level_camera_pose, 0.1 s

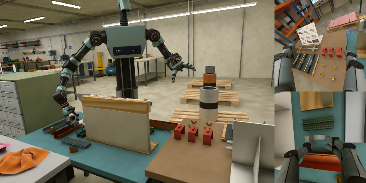R -501 524 1295, 34 94 3, -46 19 -86, 24, tips 0 -21 145, 12 20 146, -12 20 146. L 285 187 1180, 5 39 -92, -84 52 17, 126, tips 0 75 145, 12 -74 147, -12 -74 147. Base. Camera 614, -1 23 97, 100 6 0
R375631574534594503454519414024t500500500i500500500m500500500 L571547545505539408416552517126t500500500i500500500m500500500 B500500500

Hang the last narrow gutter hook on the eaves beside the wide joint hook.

R376632572529595508453521415024
